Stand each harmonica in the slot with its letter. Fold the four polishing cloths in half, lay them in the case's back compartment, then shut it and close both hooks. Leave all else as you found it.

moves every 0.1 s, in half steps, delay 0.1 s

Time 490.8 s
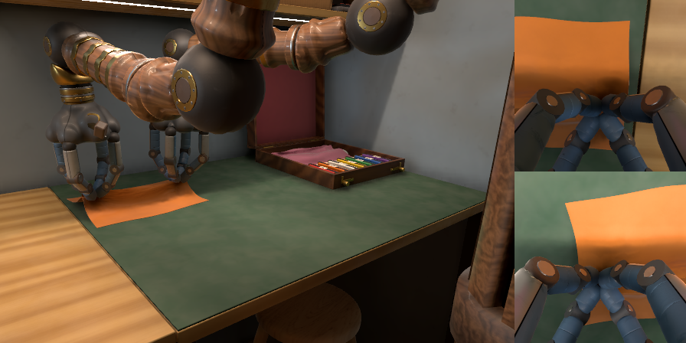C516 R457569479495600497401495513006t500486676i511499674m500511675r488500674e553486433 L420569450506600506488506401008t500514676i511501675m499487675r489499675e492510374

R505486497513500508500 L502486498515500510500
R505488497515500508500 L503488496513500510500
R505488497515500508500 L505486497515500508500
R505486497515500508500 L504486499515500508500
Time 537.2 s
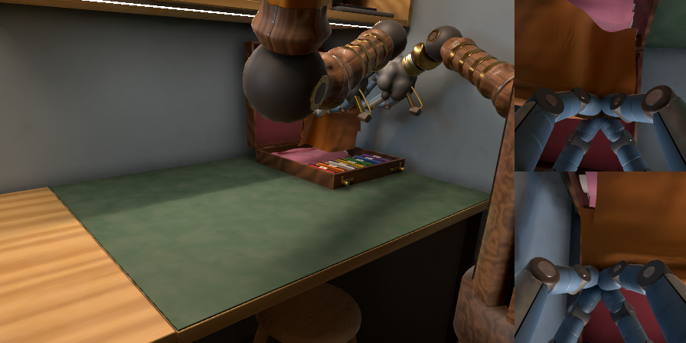C516 R577531556452556567419443489007t500486676i510499673m500512675r489501675e626516408 L541531527464555575463566434007t500515676i513502676m499488675r488499675e510508387

R473500530504500503500 L473500530504500503500
R473500528504500503500 L473498530504500503500
R475498529 L473500528
R478498527 L476500527
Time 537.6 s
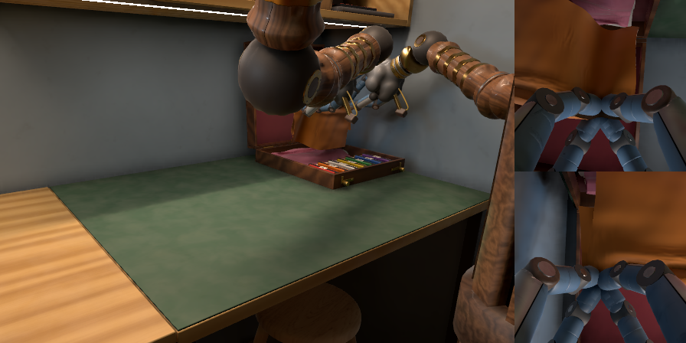C516 R571532564450553568420442487007t500486676i510499673m500512675r489501675e621515413 L535532535462552577462567436007t500515676i513502676m499488675r488499675e508506391

R476498525502502500500 L476498525502500500500
R476500525 L476500525
R476500527502500502500 L476500527
R476500527 L478498527502502502500e484486528
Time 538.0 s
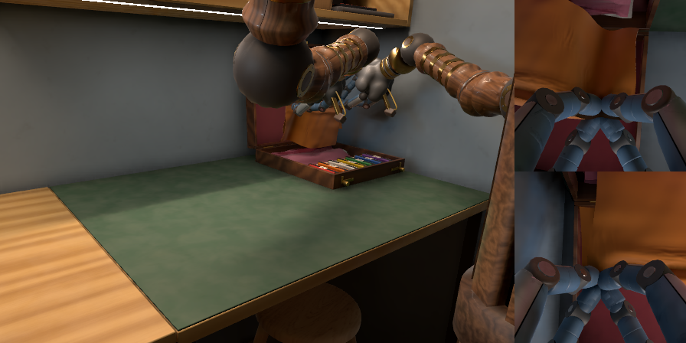C516 R566532570450552569420441487007t500486676i510499673m500512675r489501675e615514419 L530532541462552577462567436007t500515676i513502676m499488675r488499675e507504395

R478500525 L478500525
R478498523 L478500523
R481498517 L481498519
R484496514 L486498514
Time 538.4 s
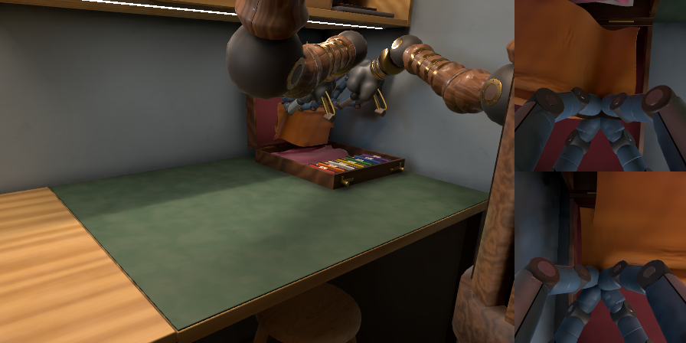C516 R561533577450552569421441487007t500486676i510499673m500512675r489501675e610513425 L525532547462551577461567437007t500515676i513502676m499488675r488499675e504501399

R488498510 L488498510
R493498507502500500500 L493498507
R495498503 L495498503
L498498500
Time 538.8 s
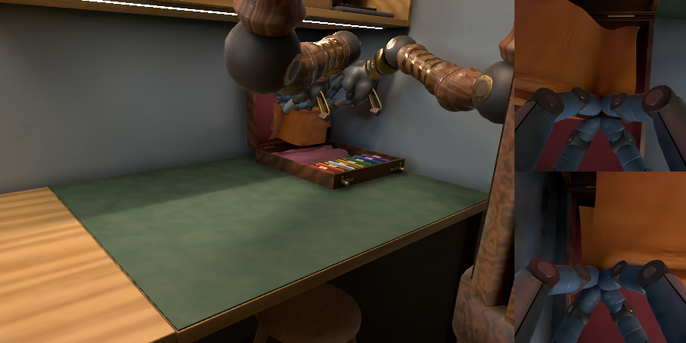C516 R559533579450551570421441487007t500486676i510499673m500512675r489501675e608512427 L523532550462551577461567437007t500515676i513502676m499488675r488499675e503500402

R498496498
hold
hold
hold
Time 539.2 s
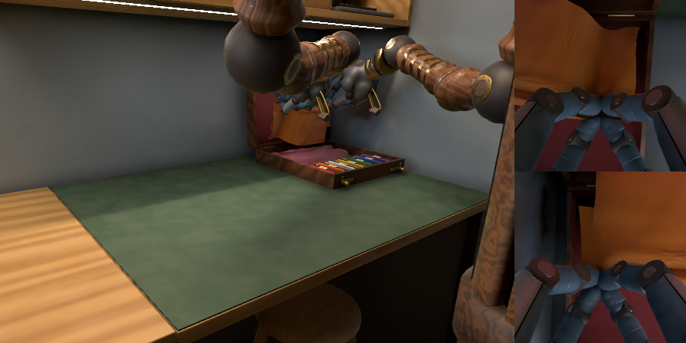C516 R559533580450551570421441487007t500486676i510499673m500512675r489501675e608512428 L522533550462551577461567437007t500515676i513502676m499488675r488499675e503500402

hold
L499498496
L497498495
R499496496 L497496495
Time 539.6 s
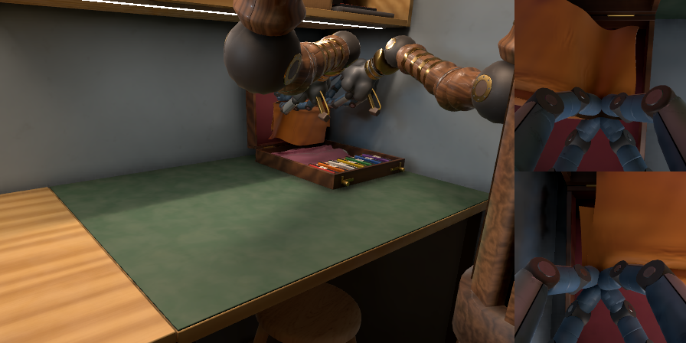C516 R559533580450551570421441487007t500486676i510499673m500512675r489501675e608512428 L522533550462551577461567437007t500515676i513502676m499488675r488499675e503500402

hold
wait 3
R498498498
R498500498 L498500498
R498502500498500500500 L498502498500498500500
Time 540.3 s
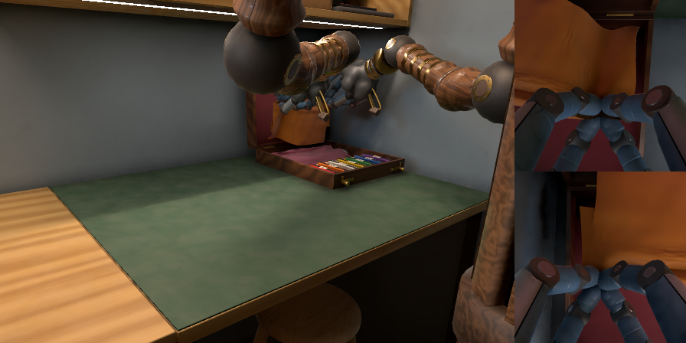C516 R559533579450551570421441487007t500486676i510499673m500512675r489501675e608512428 L522532550462551577461567437007t500515676i513502676m499488675r488499675e503500402

R498504500 L501504496
R496506501498500498500 L501508496498500498500
R496510501498500498500 L498512498496500497500
R495512503496500497500 L498514498496500497500
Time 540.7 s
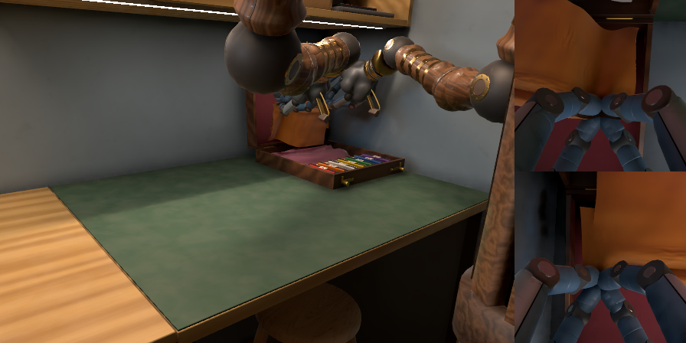C516 R558534580450553569420441487007t500486676i510499673m500512675r489501675e607512429 L522534550462552577461567436007t500515676i513502676m499488675r488499675e503500402

R496514501497500495500 L500514498497500495500
R496514499497500495500 L499514496497500495500
R498516498495500495500 L499514496494500497500
R501516496495500495500e484494510 L499516496494500497500
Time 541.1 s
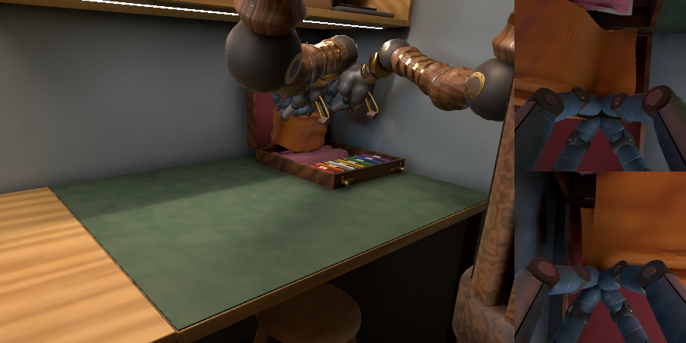C516 R557538581451556567419443489007t500486676i510499673m500512675r489501675e606511430 L522538550463555575463566434007t500515676i513502676m499488675r488499675e503500402

R503516496495500495500 L498516498495500495500
R499516494495500495500 L498516498495500495500
R501516494495502495500 L498514498495500495500
R501514494495500495500i497501499 L501516496495502495500
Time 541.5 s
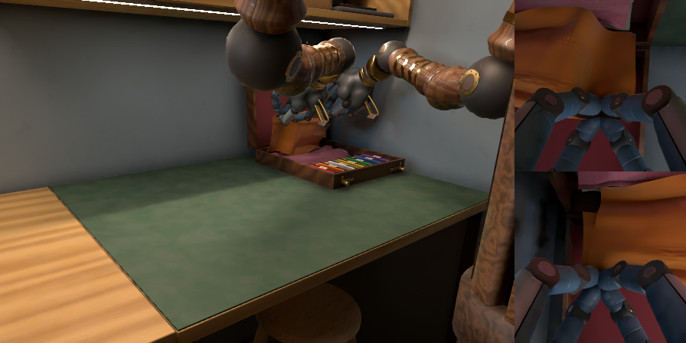C516 R558542580453560565417445491007t500486676i510499673m500512675r489501675e604510431 L522542550465559573465564431007t500515676i513502676m499488675r488499675e504499404

R501514496494500497500 L501516496495502495500
R503514494494500497500 L501516494495500495500
R503516492495500495500 L501516494495500495500
R503516492495500495500 L503516494495500495500
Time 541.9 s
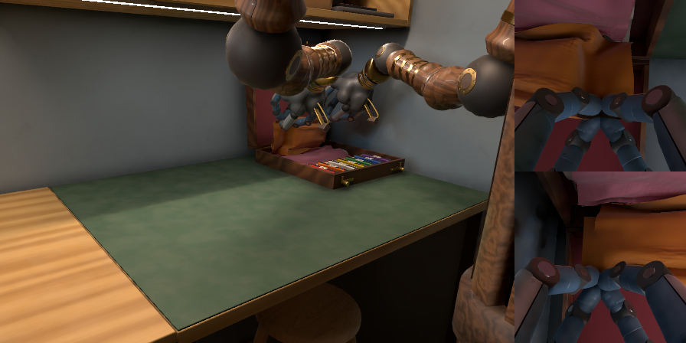C516 R558546580455564562415447494007t500486676i509500674m501512675r489501675e603510432 L523546550467563570467562429007t500515676i513502676m499488675r488499675e504499404

R501516492495500495500 L503514494495500495500
R503516492495500495500 L503516492495500495500
R503514490495500495500 L503516490495500495500
R506514489495500495500 L505514491494500497500
